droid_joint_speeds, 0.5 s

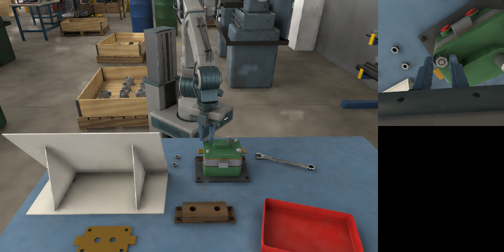R joints 63 11 23 118 -6 52 -141, 359 -271 119, 0 0 -100, 97 25 0, 24. Torso joints 433. Base. Camera 837 -902 635, -57 64 -51, 75 66 -1

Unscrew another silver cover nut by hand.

[-0.28, -0.02, -0.32, 0.00, 0.08, -0.01, 2.10, 0.78, 0.000, 0.000, 0.000, 0.000]
